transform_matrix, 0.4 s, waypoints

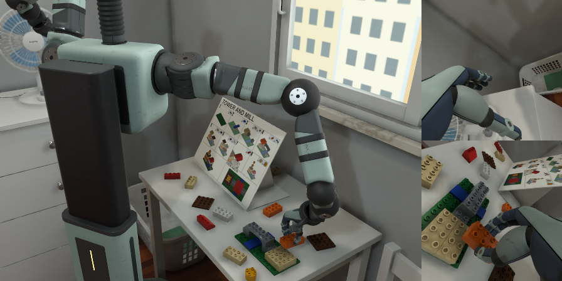R 87 -519 66, 0 1 -100, 68 73 1, 26, tips 13 20 104, 20 58 105, 5 59 105, -8 36 47. L 276 427 466, 0 0 -100, -100 0 0, 81, tips 13 10 103, 18 -89 104, 3 -90 105, -11 -90 102. Base. Camera -792 -671 792, 82 38 -43, 41 -91 -1
right matrix: -0.730 0.683 -0.003 0.087 0.683 0.730 0.012 -0.519 0.010 0.006 -1.000 0.066; gripper: 0.026; thumb: 0.013 0.020 0.104; index: 0.020 0.058 0.105; middle: 0.005 0.059 0.105; ring: -0.008 0.036 0.047
left matrix: 0.000 -1.000 -0.002 0.276 -1.000 0.000 0.000 0.427 0.000 0.002 -1.000 0.466; gripper: 0.081; thumb: 0.013 0.010 0.103; index: 0.018 -0.089 0.104; middle: 0.003 -0.090 0.105; ring: -0.011 -0.090 0.102
base: 0.000 0.000 0.000

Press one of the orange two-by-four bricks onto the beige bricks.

right matrix: -0.822 0.569 -0.010 0.036 0.569 0.822 0.011 -0.510 0.014 0.004 -1.000 0.058; gripper: 0.011; thumb: 0.015 0.040 0.098; index: 0.019 0.048 0.103; middle: 0.005 0.049 0.102; ring: -0.008 0.035 0.047
left matrix: 0.000 -1.000 0.000 0.276 -1.000 0.000 -0.001 0.427 0.001 0.000 -1.000 0.466
